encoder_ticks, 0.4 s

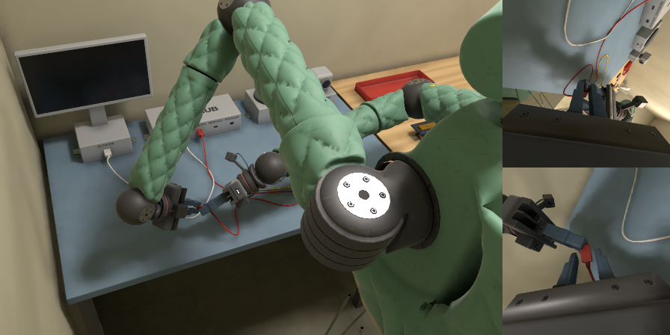R joints 65 15 -101 109 -144 23 73, 524 331 99, 3 88 -47, 70 -35 -62, 31. L joints 102 -7 139 124 102 98 -81, 534 357 108, 28 -75 -59, 45 -44 77, 11. Torso joints 746. Base. Camera -269 584 1042, 65 -32 -69, -39 -92 5
2789,2217,898,3290,409,2308,2873,31,3211,1966,3629,3460,3209,3160,1125,11,746,0,0,2048

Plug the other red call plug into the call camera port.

2789,2216,897,3289,410,2307,2873,0,3211,1967,3629,3460,3209,3160,1126,0,746,0,0,2048
